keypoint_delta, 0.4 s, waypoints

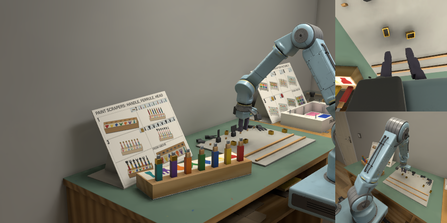R 322 584 1905, -8 99 8, 71 0 71, 29. Base. Camera 1526, 0 26 97, 100 0 0

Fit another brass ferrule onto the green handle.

R518542535504500498503500498 B500500500
